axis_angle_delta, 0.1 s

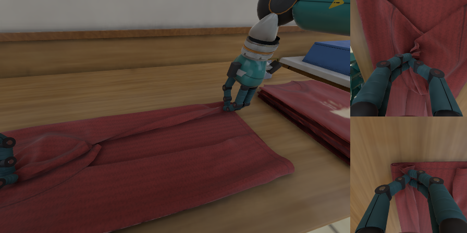R 488 -166 833, 13 4 -99, -96 -23 -14, 0, tips 0 -5 146, 12 6 147, -12 7 146. L 273 296 841, -10 -2 -100, 97 21 -10, 0, tips 0 7 146, 12 -2 146, -12 -4 147. Base. Head 0 42. Camera 192 0 1051, 74 0 -67, 0 -100 0

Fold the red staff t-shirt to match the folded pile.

right position: -0.1 0.0 -0.2; rotation: -0.15 0.99 0.01 2.1; gripper: 1.7; thumb: 0.0 -1.7 -0.1; index: 0.0 1.5 0.0; middle: 0.0 1.4 0.0
left position: 0.0 -0.1 -0.1; rotation: -0.42 0.91 0.01 1.4; gripper: 1.6; thumb: 0.0 1.4 -0.1; index: 0.0 -1.8 0.0; middle: 0.0 -1.7 -0.1
base: 0.0 0.0 0.0
